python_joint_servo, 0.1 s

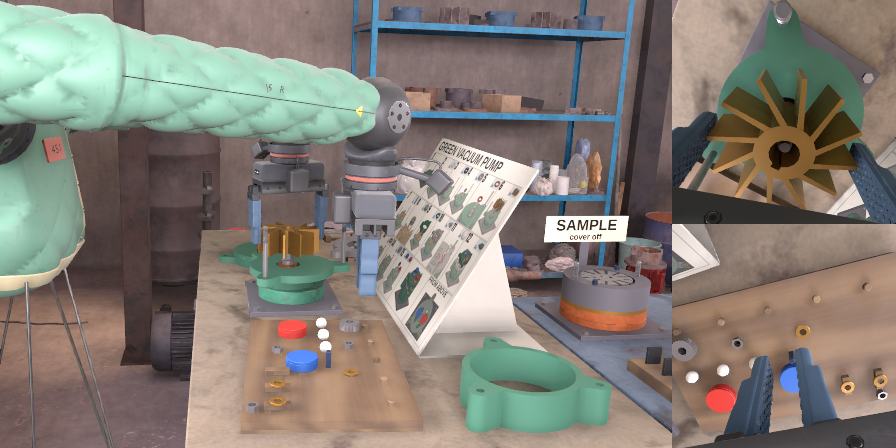R joints -46 106 45 115 99 -83 -142, 649 -501 128, 0 0 -100, -4 -100 0, 20. L joints 95 12 -91 112 -87 88 -150, 566 -190 115, 1 0 -100, 94 35 0, 104. Torso joints 546. Camera 508 -1324 389, 12 97 -22, 99 -11 3
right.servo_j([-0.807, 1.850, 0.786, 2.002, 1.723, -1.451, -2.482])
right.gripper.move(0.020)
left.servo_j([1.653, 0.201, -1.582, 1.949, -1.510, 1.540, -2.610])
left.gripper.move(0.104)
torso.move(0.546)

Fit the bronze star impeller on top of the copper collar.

left.servo_j([1.649, 0.200, -1.585, 1.949, -1.513, 1.538, -2.610])
left.gripper.move(0.090)
